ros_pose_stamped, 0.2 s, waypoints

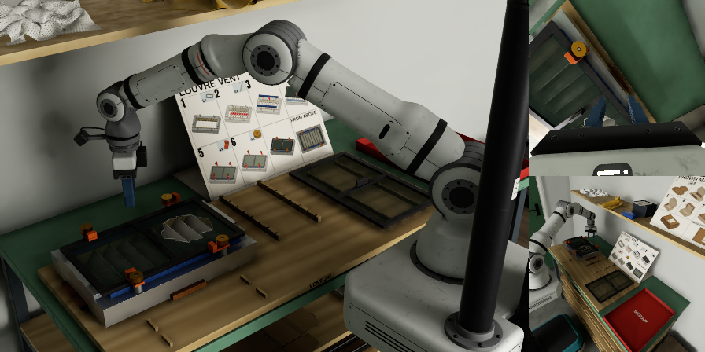R 687 307 132, 1 0 -100, 82 -57 1, 40. Camera -490 947 886, 66 -58 -48, -66 -75 -1
pose: {position: {x: 0.6868, y: 0.3067, z: 0.1318}, orientation: {x: 0.886, y: 0.463, z: 0.002, w: 0.003}}
gripper: {position: 0.0400}

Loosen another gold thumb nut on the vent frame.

pose: {position: {x: 0.6905, y: 0.3607, z: 0.1314}, orientation: {x: 0.969, y: 0.248, z: 0.001, w: -0.001}}
